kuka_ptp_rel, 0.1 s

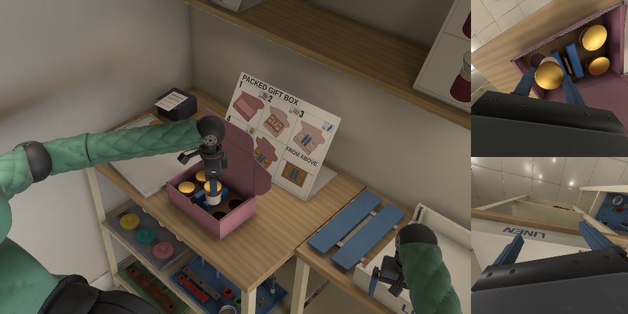R joints -2 81 -7 106 79 -84 16, 598 -673 136, 0 0 -100, 0 100 0, 110. L joints 66 15 -72 87 65 -98 4, 801 -97 143, 1 -1 -100, 89 47 0, 54. Torso joints 812. Base. Camera -239 -563 1225, 71 27 -65, 36 -93 0

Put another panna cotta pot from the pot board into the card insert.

L: PTP_REL {A1 -0.51, A2 -0.42, A3 -0.59, A4 0.16, A5 -0.41, A6 0.68, A7 -1.39}
L: GRIP(44.0)
